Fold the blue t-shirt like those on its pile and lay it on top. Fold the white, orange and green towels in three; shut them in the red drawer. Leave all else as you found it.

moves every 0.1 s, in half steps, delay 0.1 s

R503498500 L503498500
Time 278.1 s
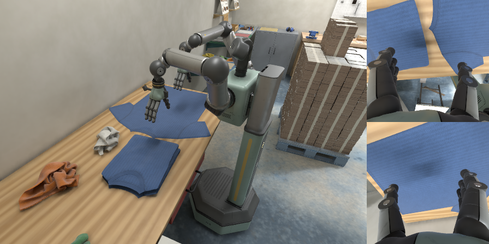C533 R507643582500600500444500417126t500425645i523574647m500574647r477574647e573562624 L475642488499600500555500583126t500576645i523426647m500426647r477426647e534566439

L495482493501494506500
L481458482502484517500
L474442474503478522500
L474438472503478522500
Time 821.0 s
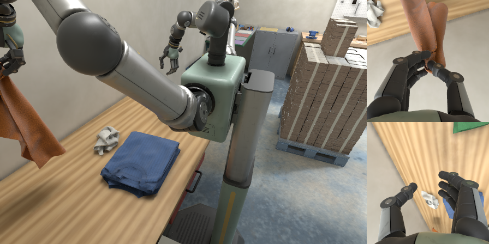C533 R479611562472595512578530446045t500468645i523530647m500531647r477531647e568549577 L375553397451585520437482424003t500508643i523497644m500488647r477494645e464523343

hold
hold
hold
hold
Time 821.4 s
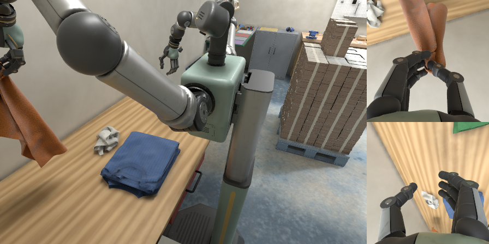C533 R479611562472595512578530446045t500468645i523530647m500531647r477531647e568549577 L375553397451585520437482424003t500508643i523497644m500488647r477494645e464523343

hold
hold
hold
hold
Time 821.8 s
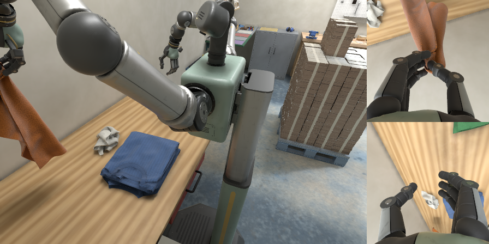C533 R479611562472595512578530446045t500468645i523530647m500531647r477531647e568549577 L375553397451585520437482424003t500508643i523497644m500488647r477494645e464523343

hold
hold
hold
hold
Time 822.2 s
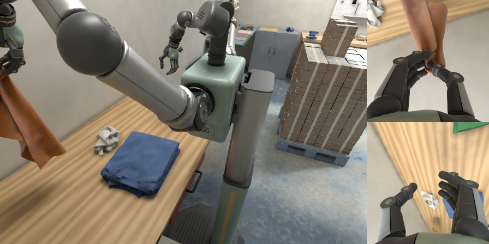C533 R479611562472595512578530446045t500468645i523530647m500531647r477531647e568549577 L375553397451585520437482424003t500508643i523497644m500488647r477494645e464523343

hold
hold
hold
hold
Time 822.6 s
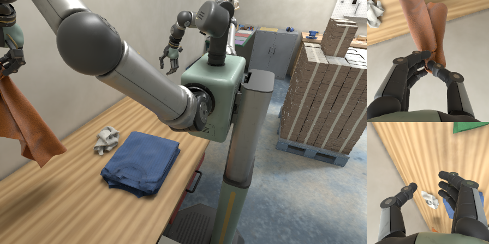C533 R479611562472595512578530446045t500468645i523530647m500531647r477531647e568549577 L375553397451585520437482424003t500508643i523497644m500488647r477494645e464523343

hold
hold
hold
hold
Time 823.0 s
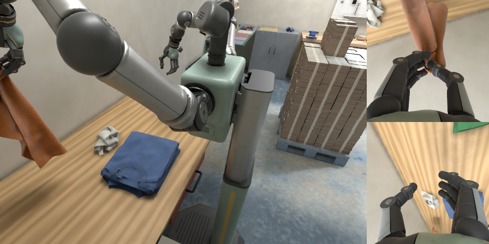C533 R479610562472595512578530446045t500468645i523530647m500531647r477531647e568549577 L375553397451585520437482424003t500508643i523497644m500488647r477494645e464523343

hold
hold
B499498500
B495493500
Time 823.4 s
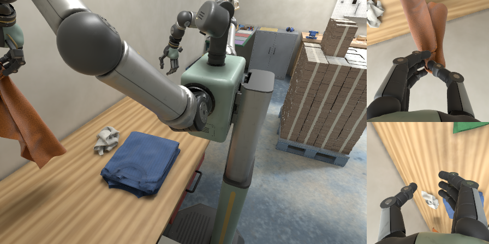C533 R479610562472595512578530446045t500468645i523530647m500531647r477531647e568549577 L375553397451585520437482424003t500508643i523497644m500488647r477494645e464523343

B489485500
L510494503500500500500 B483476499
B478468499
B473462499
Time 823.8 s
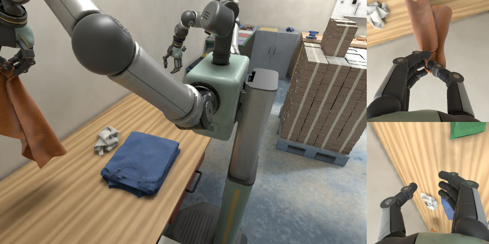C533 R487610566472595513578530446045t500468645i523530647m500531647r477531647e575550581 L382553401451585521437482424003t500508643i523497644m500488647r477494645e470523347

B469457500
B466452500
B464449499
B461446499
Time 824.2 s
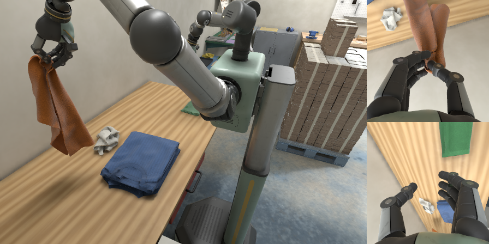C533 R508610580472595512578530446045t500468645i523530647m500531647r477531647e594550593 L403552415451585520437482424003t500508643i523497644m500488647r477494645e489523360

B461445499
B462446499
B462447499
B464450500
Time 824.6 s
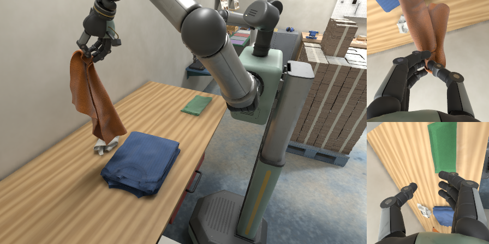C533 R534610596472595512578530445045t500468645i523530647m500531647r477531647e619549609 L429552432451585521437482425003t500508643i523497644m500488647r477494645e514523376

B468455500
B471459499
B475465499
B480471500
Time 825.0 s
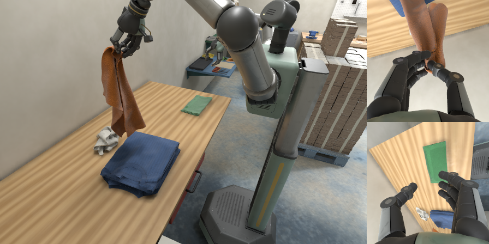C533 R554611609472595512578530445045t500468645i523530647m500531647r477531647e640549622 L449552446451585521437482425003t500508643i523497644m500488647r477494645e535523390

B486479500
B491487500
hold
hold
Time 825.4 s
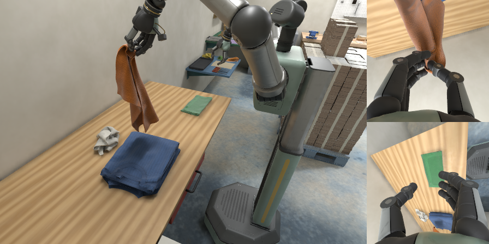C533 R563611615471595512578530445045t500468645i523530647m500531647r477531647e651549629 L458552451451585520437481425003t500508643i523497644m500488647r477494645e545523397

hold
hold
hold
hold
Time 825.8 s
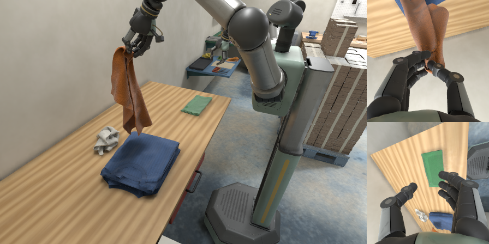C533 R561610614472595512578530445045t500468645i523530647m500531647r477531647e651549629 L456553450451585521437482425003t500508643i523497644m500488647r477494645e545523396

hold
hold
hold
L500500497
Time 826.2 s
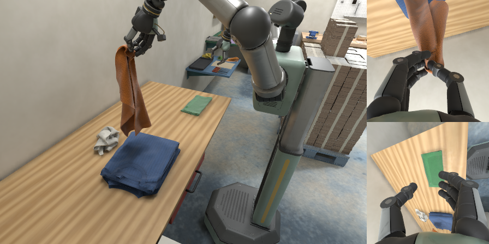C533 R562611614472595512578530445045t500468645i523530647m500531647r477531647e651549629 L457552450451585521437482425003t500508643i523497644m500488647r477494645e545523396

hold
hold
hold
hold
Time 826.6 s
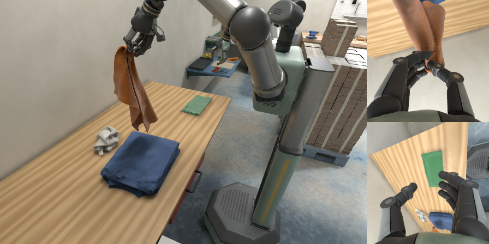C533 R562610614472595512578530445045t500468645i523530647m500531647r477531647e651549629 L457553450451585521437482425003t500508643i523497644m500488647r477494645e545523396

hold
hold
hold
hold
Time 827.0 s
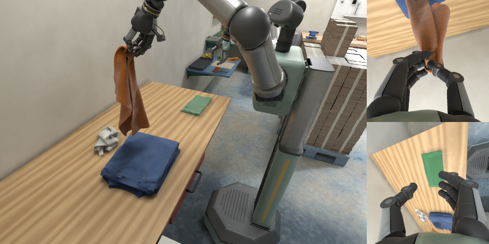C533 R562611614472595512578530445045t500468645i523530647m500531647r477531647e651549629 L457553450451585521437482425003t500508643i523497644m500488647r477494645e545523396

hold
hold
hold
hold
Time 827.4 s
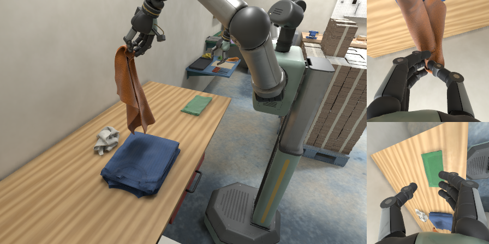C533 R562610614472595512578530445045t500468645i523530647m500531647r477531647e651549629 L457553450451585521437482425003t500508643i523497644m500488647r477494645e545523396

hold
hold
hold
hold
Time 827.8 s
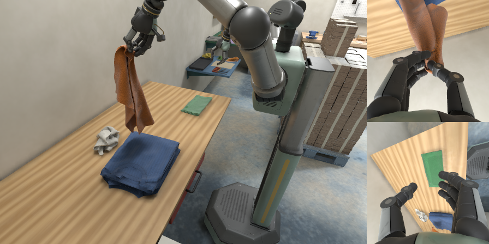C533 R562610614472595512578530445045t500468645i523530647m500531647r477531647e651549629 L457553450451585521437482425003t500508643i523497644m500488647r477494645e545523396

hold
hold
hold
hold
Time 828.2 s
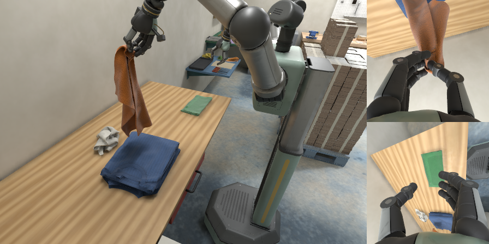C533 R562610614472595512578530445045t500468645i523530647m500531647r477531647e651549629 L457553450451585521437482425003t500508643i523497644m500488647r477494645e545523396

hold
hold
hold
hold
